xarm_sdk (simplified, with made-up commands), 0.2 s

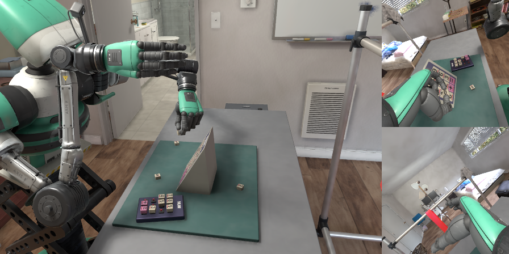R 498 8 440, 55 83 -13, 84 -53 15, 96, tips 15 -12 123, 21 106 124, 4 106 125, -13 107 122, -28 104 102. L 432 168 143, -19 -16 -97, -68 73 1, 5, tips 18 -32 107, 19 -60 109, 6 -44 65, -10 -42 57, -21 -41 52. Camera 837 -592 575, -39 81 -43, 91 42 -4
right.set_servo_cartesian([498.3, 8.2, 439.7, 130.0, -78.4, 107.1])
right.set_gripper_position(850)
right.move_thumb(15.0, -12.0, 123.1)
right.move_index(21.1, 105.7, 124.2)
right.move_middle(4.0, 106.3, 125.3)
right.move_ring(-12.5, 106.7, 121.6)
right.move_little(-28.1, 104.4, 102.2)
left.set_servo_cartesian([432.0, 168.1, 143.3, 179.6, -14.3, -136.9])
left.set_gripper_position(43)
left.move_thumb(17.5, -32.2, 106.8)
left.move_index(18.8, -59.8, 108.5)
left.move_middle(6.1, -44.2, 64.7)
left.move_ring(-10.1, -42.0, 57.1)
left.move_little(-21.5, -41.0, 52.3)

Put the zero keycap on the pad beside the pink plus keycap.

right.set_servo_cartesian([498.1, 7.8, 439.8, 130.0, -78.4, 107.2])
left.set_servo_cartesian([430.7, 126.4, 143.9, 179.5, -14.3, -126.9])
left.set_gripper_position(0)
left.move_thumb(17.3, -36.0, 104.8)
left.move_index(19.2, -55.1, 106.1)
left.move_middle(6.0, -44.2, 64.6)
left.move_ring(-10.6, -41.5, 57.6)
left.move_little(-20.9, -41.0, 52.3)
